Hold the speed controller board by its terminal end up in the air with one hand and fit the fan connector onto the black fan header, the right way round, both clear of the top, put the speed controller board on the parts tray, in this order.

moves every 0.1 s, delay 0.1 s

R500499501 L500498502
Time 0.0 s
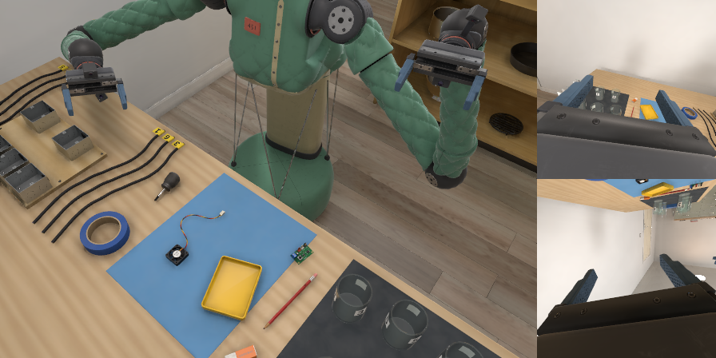C550 R399658436538508408591516539110e328704590 L572613392450507414414506551110e635728453

Le507498504
Le519493511
R500498502 Le526490516
Le527488517
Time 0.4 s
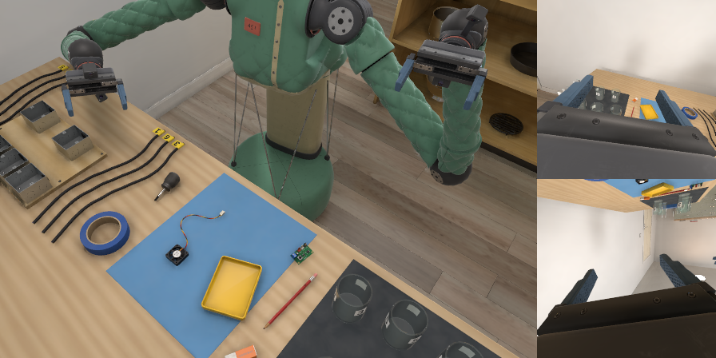C550 R399658436538508408591516539110e328704590 L572613392450507414414506551110e638726455

Le527487517
Le526486517
Le524486517
Le523485516
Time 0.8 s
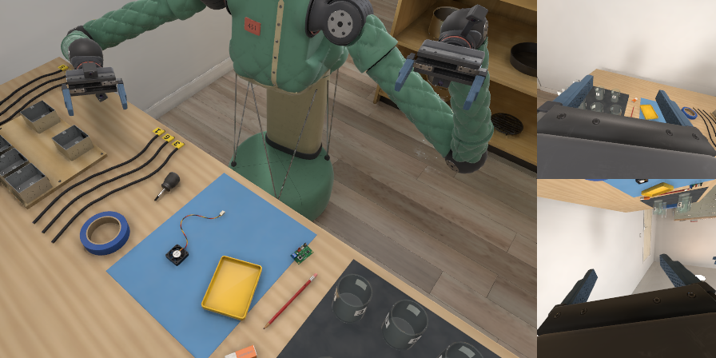C550 R399658436538508408591516539110e328704590 L572613392450507414414506551110e650721462

Le523485516
hold
Le507494504
hold
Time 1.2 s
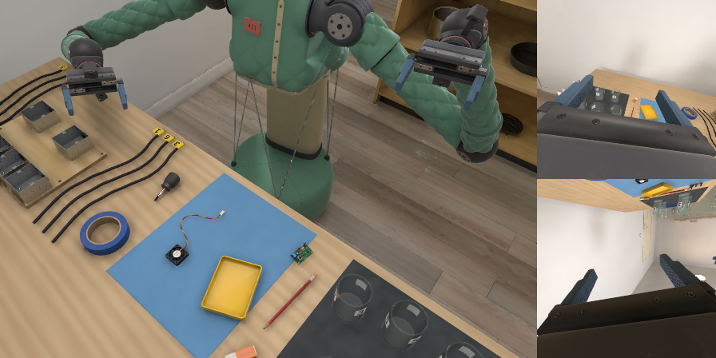C550 R399658436538508408591516539110e328704590 L572613392450507414414506551110e658716468

hold
hold
R500499502499498502460 L497504500501501499460
R501499503498496505460 L492512499503501497460
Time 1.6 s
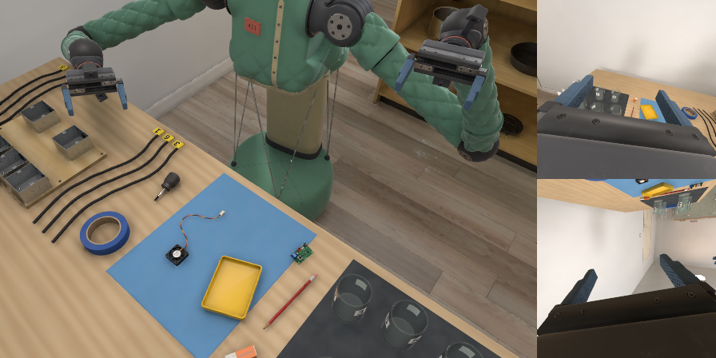C550 R399658436539508408590517540110e328704590 L572613392450507414414506551110e659715468

R503498504497493510460 L486524496506502495460
R505498505496490515460 L481534494509504492460
R506498506495487518460 L476543492512505491474
R507498507495486519473 L473547491513504490500e513482503
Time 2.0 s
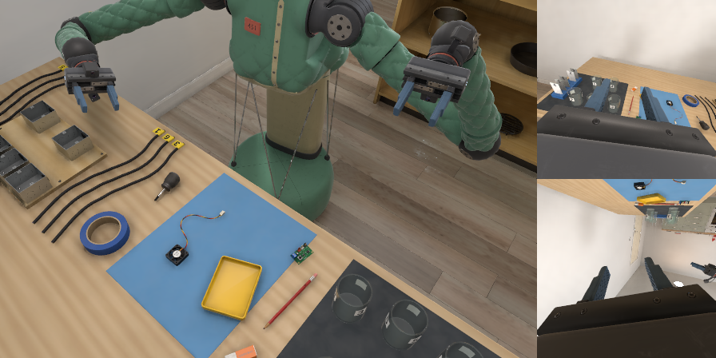C550 R401658437548512413581534549051e325697592 L565626389447521418417508555048e660715470

R507498507495486520500 L472550490513505490500e513477501
R506498506494485520500 L472549491513505490500e512474498
R506499506494485520500 L472548491512505490500
R506498506494486520500 L471549490512505489500
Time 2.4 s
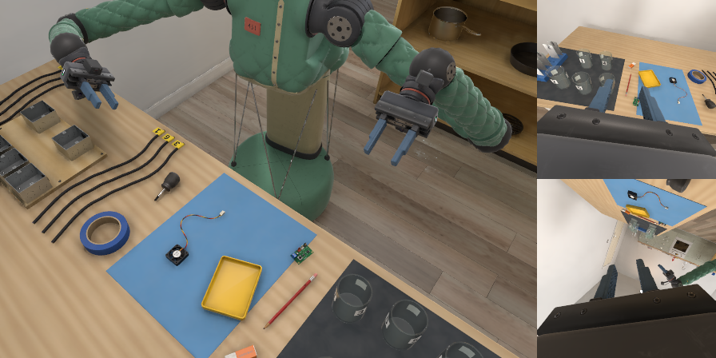C550 R403657439561521423555559560035e324692590 L553648384447544428422509562048e665707470

R507499507495486520500 L472549490513505490500
R507498506495486519500 L474546492512505490500
R505498505496489516500 L480536494510504492500
R504499504497492512500 L486526496508503494500
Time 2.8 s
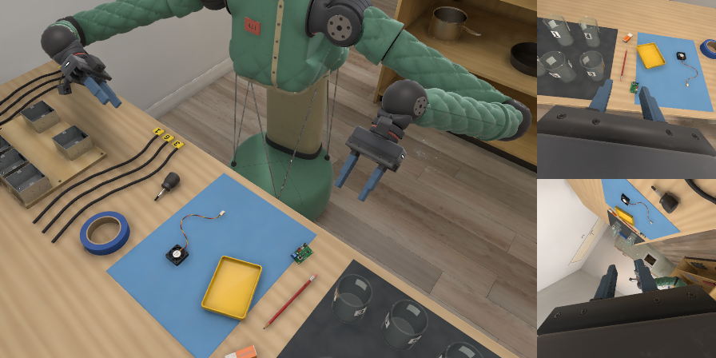C550 R406657441567534434523575562035e324691583 L541669379450564441428508569048e669690466

R503498505497493509500 L489520497506502496500
R503498504497494509500 L490519497505502496500e490493484
R503499504497493511500 L489523497507503495500e477528478
R505499504497490514500 L485530495509504493500e466545472
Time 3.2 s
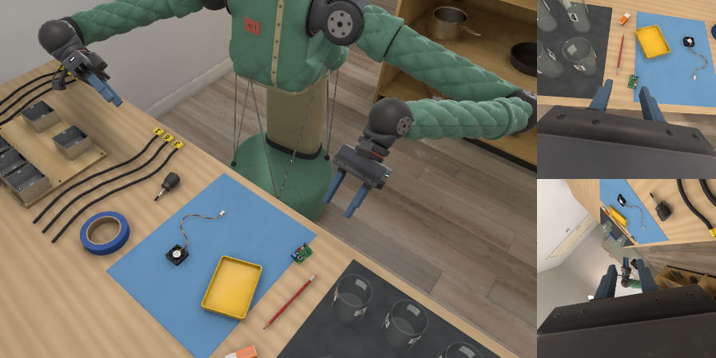C550 R408657443568542439505580560035e324689579 L536679377454572449431506572048e669678461

R506498505496488516500 L481536493510504491500e461543469
R506498506495486519500 L479538494511504491500
R506498507494485521500 L480540495512505491500
R507497507494486520500 L484536495510504492500
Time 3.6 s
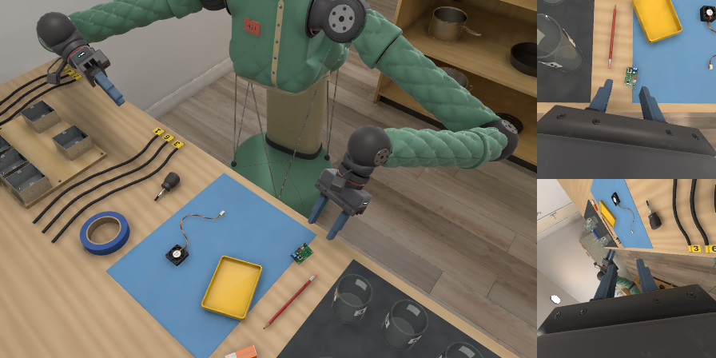C550 R411657444566556449473580553035e324686573 L528696374461585465436503577048e655694450

R506498507495488518500 L488530496507503494500
R504498506496491513500 L492520499504501496500
R503498504498494508500 L496511500
R501499502499497504500 L498504500500500500500
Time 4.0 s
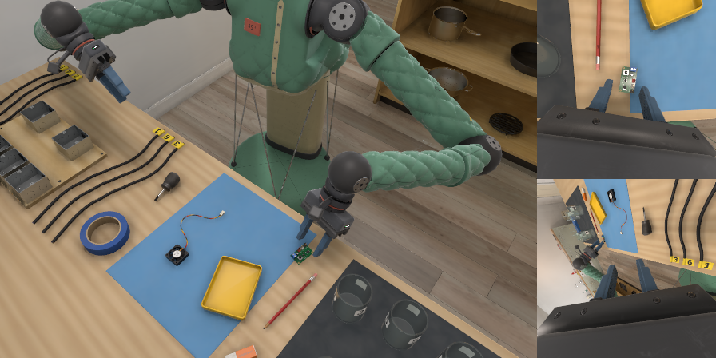C550 R413657446559567455447574541035e324681566 L523708372467591474439500580048e645701444

hold
hold
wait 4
R500498502 L500497502
R499497503 L500496503
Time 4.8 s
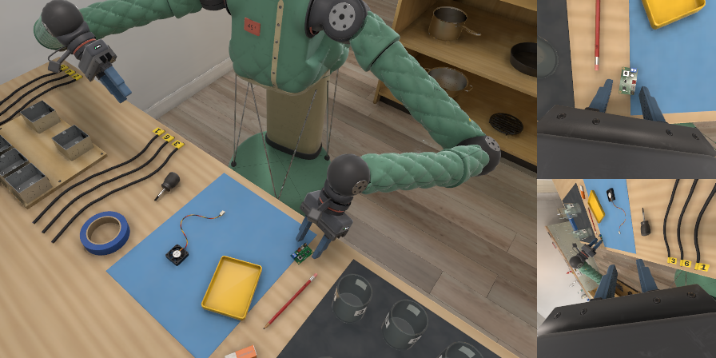C550 R413657446558568456445573540035e324680565 L523709372466591474439500580048e645702444

hold
hold
R500499501
hold
L500500501500499500500
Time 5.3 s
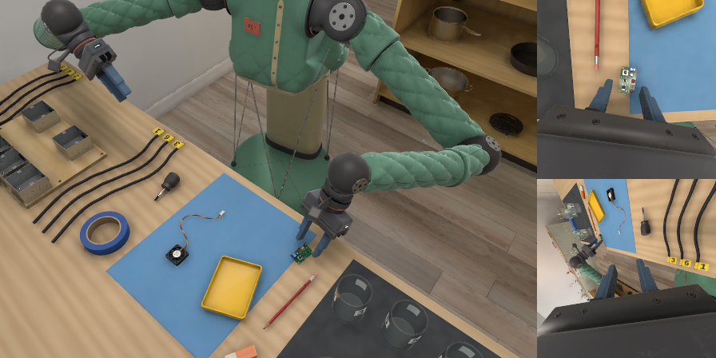C550 R413657446558568456445573540035e324680565 L523708372466591474439500580048e645702444

L499502501501498501500
L498503502502497502500
L498503502502497502500
L498503502502498501500
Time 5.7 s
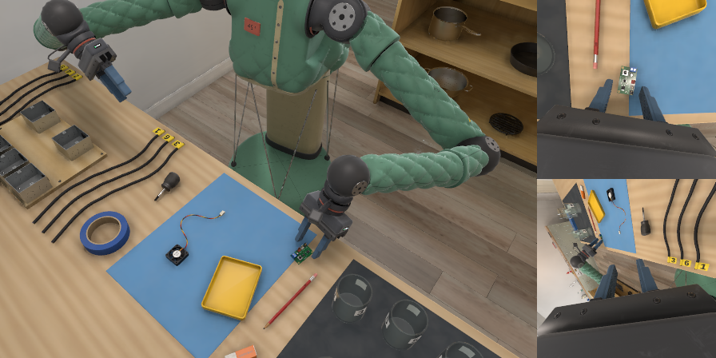C550 R413657446558568456445573540035e324680565 L523710372465591475437497578048e645703444

L499504501
L500503501
L500502501
L500501501
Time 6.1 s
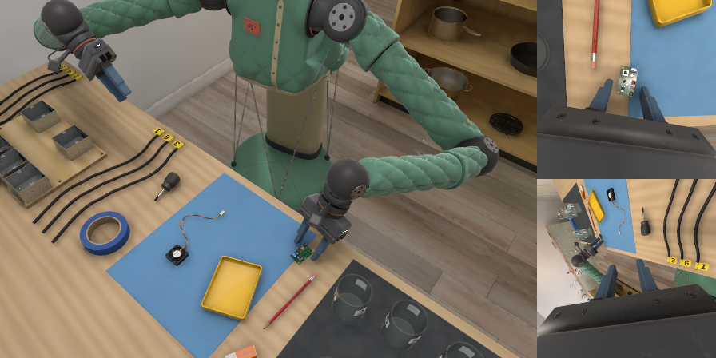C550 R413657446558568456445573540035e324680565 L522712372465591476436496577048e645704445

L500502502
L500502502
L500498501
hold
hold
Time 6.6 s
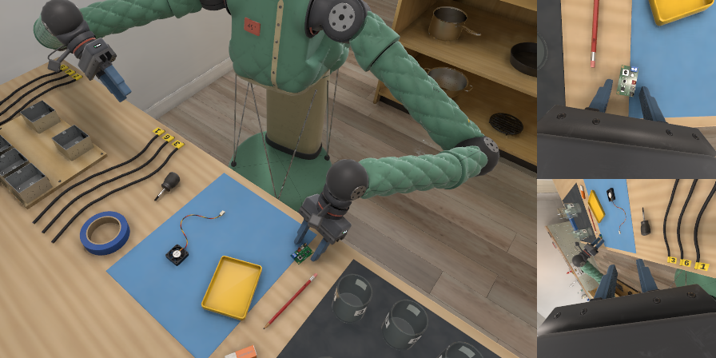C550 R413657446558568456445573540035e324680565 L522713372465591476436496577048e645704445

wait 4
L499499502
L499500502
L500498501
hold
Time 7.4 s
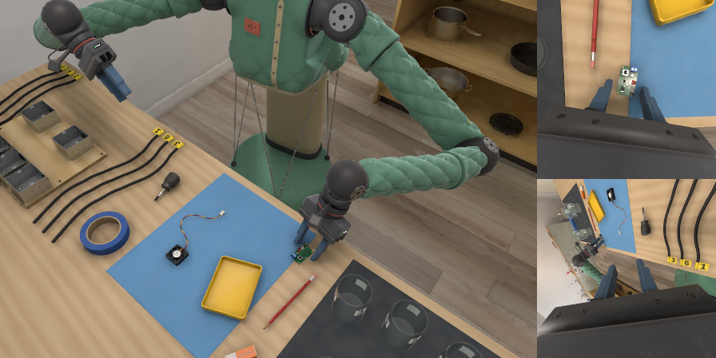C550 R413657446558568456445573540035e324680565 L522713372465591476436496577048e645704445

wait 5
L500499501
L499500502
L499501502500499501500
L500498501500500500500
hold
hold
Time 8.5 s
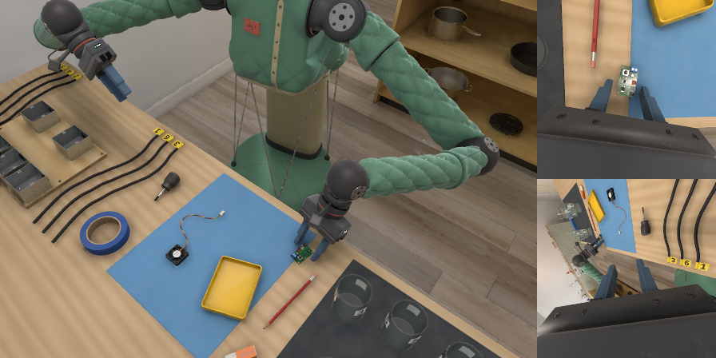C550 R413657446558568456445573540035e324680565 L522713372465591476436496577048e645704445

hold
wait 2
L500498501500499500460
L500498501500499500460
L499498502500500500460
